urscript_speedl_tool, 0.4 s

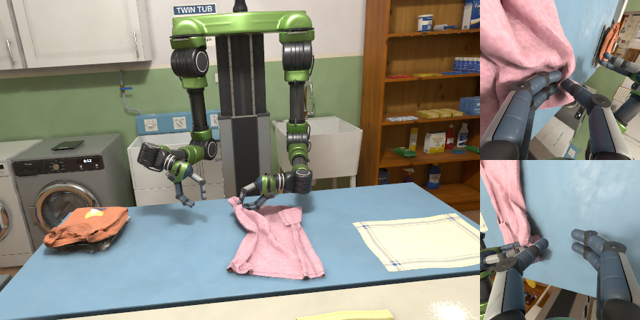R -186 502 1125, 45 87 -22, -88 47 9, 35, tips 0 -27 146, 12 25 147, -12 26 147. L -22 547 1158, -81 58 -7, -58 -82 -5, 0, tips 0 9 145, 12 -6 146, -12 -5 146. Base. Camera 1458, -2 31 95, 100 6 0

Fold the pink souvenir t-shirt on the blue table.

speedl(in_tool([0.007, 0.041, 0.003, -0.58, -0.02, -0.04]), a=5) # right
rq_move(184) # right
set_thumb([0.000, 0.000, 0.000]) # right
set_index([0.000, 0.000, 0.000]) # right
set_middle([0.000, 0.000, 0.000]) # right
speedl(in_tool([-0.008, 0.013, 0.069, 0.52, 0.00, 0.01]), a=5) # left
rq_move(255) # left
set_thumb([0.000, 0.000, 0.000]) # left
set_index([0.000, 0.000, 0.000]) # left
set_middle([0.000, 0.000, 0.000]) # left
set_base([0.000, 0.000, 0.000])
